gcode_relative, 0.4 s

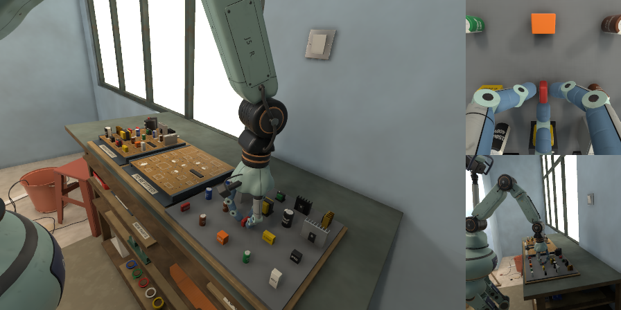R 416 -167 841, 1 0 -100, 51 86 0, 19, tips 0 -19 146, 15 8 147, -15 9 147. Base. Camera 64 -404 1197, 69 59 -42, 68 -73 9

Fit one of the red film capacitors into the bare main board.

G91 G1 X0.0 Y0.0 Z0.0 A0.0 B0.0 C0.0 S8.9
M100 (thumb) 0.0 4.1 0.0
M100 (index) -2.3 -2.1 0.6
M100 (middle) -0.6 1.1 0.5
